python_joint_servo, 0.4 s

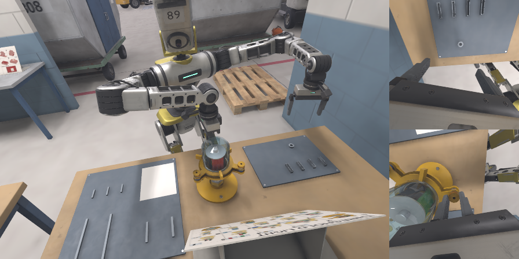R joints 111 28 -105 114 -75 78 7, 366 -70 162, 0 0 -100, -97 26 0, 25. L joints 111 60 -109 91 -79 89 -9, 466 347 178, 0 0 -100, -62 -79 0, 110. Torso joints 368. Base. Camera 850 -358 676, -71 33 -63, 49 87 -10
right.servo_j([1.935, 0.494, -1.841, 1.988, -1.312, 1.365, 0.115])
right.gripper.move(0.025)
left.servo_j([1.942, 1.049, -1.906, 1.592, -1.385, 1.559, -0.154])
left.gripper.move(0.110)
torso.move(0.368)
base.move(0.000, 0.000, 0.000)

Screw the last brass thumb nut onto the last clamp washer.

right.servo_j([1.996, 0.480, -1.916, 1.991, -1.274, 1.302, 0.922])
right.gripper.move(0.000)
left.servo_j([1.942, 1.048, -1.906, 1.591, -1.385, 1.559, -0.154])
